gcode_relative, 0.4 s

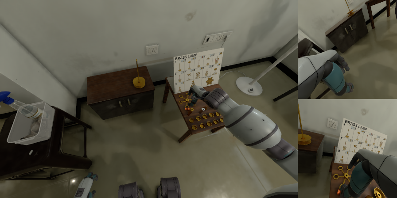R 632 -347 535, 8 16 -98, 96 -28 4, 39, tips 22 16 149, 23 97 145, 8 54 93. L 200 339 336, -1 0 -100, -100 0 1, 45, tips 21 -25 153, 30 -91 154, 6 -91 154. Base. Head -7 58. Camera 246 -8 1214, 52 -6 -85, -12 -99 0

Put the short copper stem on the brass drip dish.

T1 G91 G1 X-4.9 Y3.9 Z-3.6 A-7.7 B0.8 C-0.6 S20.3
T1 M100 (thumb) 1.2 10.0 -7.8
T1 M100 (index) 2.0 -13.9 -3.9
T2 G91 G1 X0.0 Y0.0 Z0.0 A0.0 B0.0 C0.0 S45.6
